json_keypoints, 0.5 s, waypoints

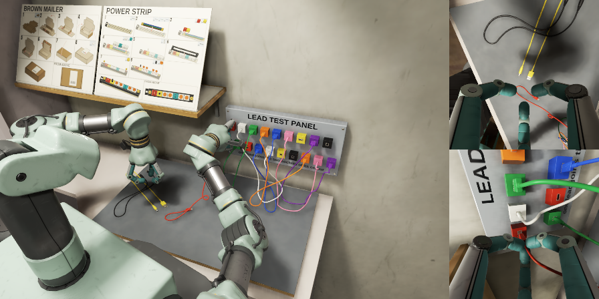R 701 196 249, 93 25 -28, -37 47 -80, 5, tips 0 -8 130, 9 6 134, -10 8 134. L 444 348 142, 0 0 -100, 85 53 0, 27, tips 0 21 132, 19 -11 133, -19 -11 133. Base. Camera -52 -350 799, 66 50 -56, 57 -82 -6
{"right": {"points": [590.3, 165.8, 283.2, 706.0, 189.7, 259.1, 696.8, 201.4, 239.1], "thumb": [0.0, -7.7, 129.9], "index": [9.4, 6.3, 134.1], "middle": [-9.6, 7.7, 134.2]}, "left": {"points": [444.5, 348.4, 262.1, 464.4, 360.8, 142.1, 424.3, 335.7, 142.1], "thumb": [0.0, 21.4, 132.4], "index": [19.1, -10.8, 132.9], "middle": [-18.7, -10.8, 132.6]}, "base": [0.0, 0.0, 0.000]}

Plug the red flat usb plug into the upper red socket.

{"right": {"points": [598.8, 166.2, 283.2, 715.9, 188.1, 261.8, 704.1, 203.1, 236.4], "thumb": [0.0, 6.9, 119.2], "index": [-15.7, -8.6, 107.0], "middle": [14.9, -8.3, 107.2]}, "left": {"points": [444.9, 348.7, 261.8, 464.9, 361.0, 141.8, 424.7, 335.9, 141.8], "thumb": [0.0, 20.8, 131.8], "index": [19.0, -10.8, 133.0], "middle": [-18.5, -10.8, 132.6]}, "base": [0.2, 0.0, 0.000]}
